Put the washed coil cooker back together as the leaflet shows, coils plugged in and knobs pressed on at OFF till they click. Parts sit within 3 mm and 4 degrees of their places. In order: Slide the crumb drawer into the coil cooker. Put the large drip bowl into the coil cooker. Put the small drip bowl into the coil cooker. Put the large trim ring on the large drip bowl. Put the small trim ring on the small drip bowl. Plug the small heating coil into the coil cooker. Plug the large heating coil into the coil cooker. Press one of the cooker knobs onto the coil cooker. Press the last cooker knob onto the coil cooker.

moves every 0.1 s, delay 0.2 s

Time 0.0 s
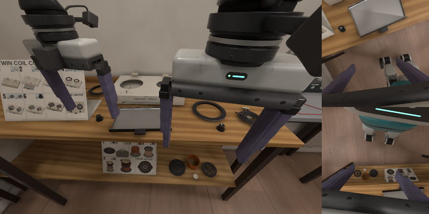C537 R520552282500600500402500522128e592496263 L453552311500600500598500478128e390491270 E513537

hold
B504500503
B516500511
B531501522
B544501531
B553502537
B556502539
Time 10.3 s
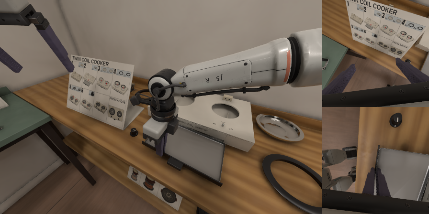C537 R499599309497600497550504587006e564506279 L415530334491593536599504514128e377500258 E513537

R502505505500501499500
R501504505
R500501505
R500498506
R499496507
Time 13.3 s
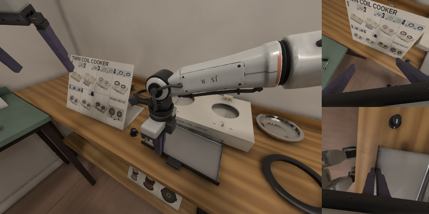C537 R498599310497600496549505587006e562507279 L415530334491593536599504514128e377500258 E513537

R502500510502501498500
R504500511
R500500501500500500500
R500499500
hold
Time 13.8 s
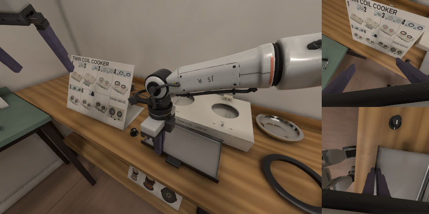C537 R498599311497600495549506587006e562508280 L415530334491593536599504514128e377500258 E513537

hold
hold
hold
R501499498
R501499496
R500500497502501497500
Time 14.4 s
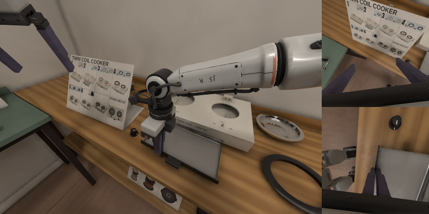C537 R498599311497600495549506587006e562508279 L415530334491593536599504514128e377500258 E513537

R500501499502502495500
R499501499
R500500500501500499500
hold
hold
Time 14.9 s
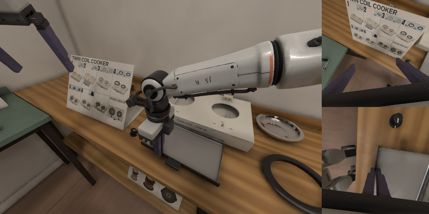C537 R498600310501600497551502586006e560507279 L415531334491593536599504514128e377500258 E513537

hold
R501500502
R502500504
R501500505
R500500505
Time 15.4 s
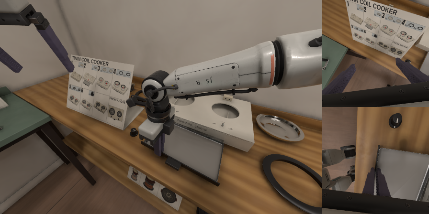C537 R498600311500600497551502586006e560507279 L415530334491593536599504514128e377500258 E513537

R500500505
R500500506
R501500506
R503500505
R504500505
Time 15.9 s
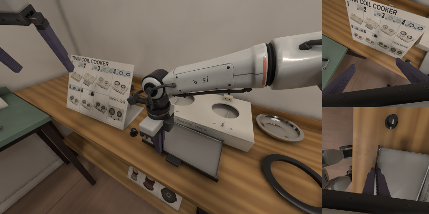C537 R498600313501600497551502586006e559508280 L415530334491593536599504514128e377500258 E513537

R505500506
R506500506501497499500
R506500506
R506500506
hold
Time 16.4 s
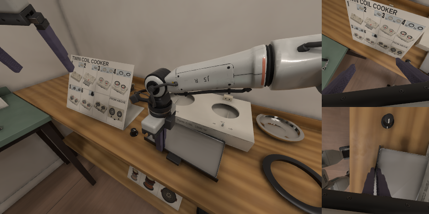C537 R500600316501600497552502585007e560509280 L415530334491593536599504514128e377500258 E513537

hold
R504499504501496500500
R510500513
R517500523501495499500
R523501533502495498500
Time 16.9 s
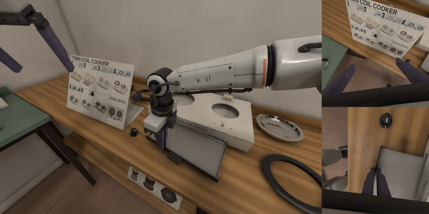C537 R502600318501600497551502586009e561510281 L415530334491593536599504514128e377500258 E513537

R529501542
R530500544503497498500
R528500540
R524500532
R520500523502496497492
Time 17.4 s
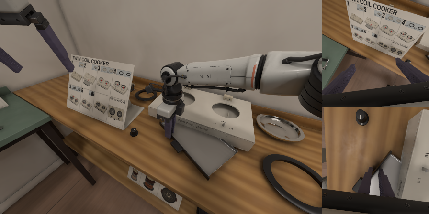C537 R511601336500600498550501587023e561518283 L415531334491593536599504514128e377500258 E513537

R516500514502496497490
R515498513503497497490
R514490512503497497490
R514482509
R517480491504497498500e522475491
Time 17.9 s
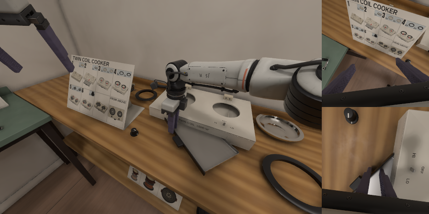C537 R513601340500600497549502587025e559520284 L415531334491593536599504514128e377500258 E513537

R521485471504497499500e538467486
R525492462502496499500e539472484
R525498466500496499490e532481486
R521504479500497498493e522491491
R516509490e512498496
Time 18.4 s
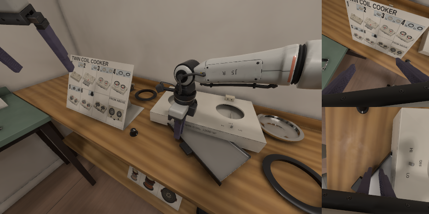C537 R520598326499600501548499588016e575509278 L415530334491593536599504514128e377500258 E513537

R510511501499498500503
R505505505499499500500
R499500499500501499500
R498500498501501499500
R498500499
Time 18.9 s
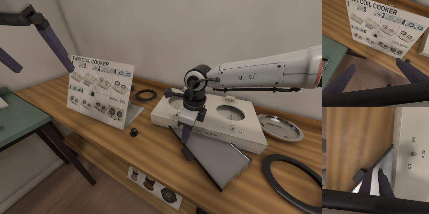C537 R524600324500600501547500588017e578509277 L415531334491593536599504514128e377500258 E513537

hold
hold
R500494500
R500489499500501500513
R500486495501507500500
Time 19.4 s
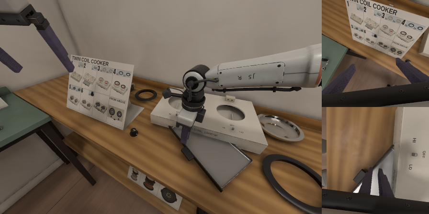C537 R524599324500600501547499588017e578508277 L415531334491593536599504514128e377500258 E513537

R501486490502514500533
R502490486502517500500
R502494483502518500500
R502498482502519500500
R501500482502519500500
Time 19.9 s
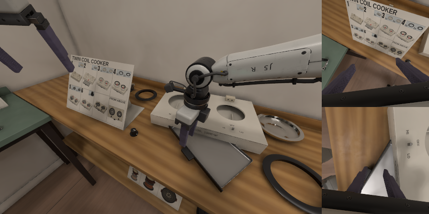C537 R524593318501600505567496574050e580500272 L415531334491593536599504514128e377500258 E513537

R501501484501518500500
R502502488501516500500e495488493
R501501494501509500500e496491495
R500500497500503500500e498497499
Re499501501
